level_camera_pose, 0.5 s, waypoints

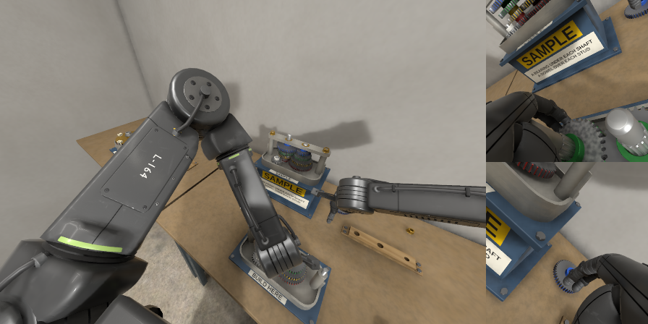R 296 460 321, -1 100 -1, 60 1 80, 71, tips 13 -2 104, 20 80 105, 5 83 105, -8 34 55, -18 33 50. L 87 489 227, 0 100 0, -13 0 -99, 63, tips 13 0 105, 20 -76 106, 5 -76 105, -8 -36 47, -18 -35 43. Base. Camera 577, 0 62 79, 100 0 0
R574615330499600499560501580071t500500500i500500500m500500500r500500500l500500500 L522622307500600500487500401063t500500500i500500500m500500500r500500500l500500500 B500500500

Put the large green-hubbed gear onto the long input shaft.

R599624354497600495548505587066t499501500i500497500m500496500 L518614309500600500487500401075t500504500i500493500m500493500r500502502l500501502
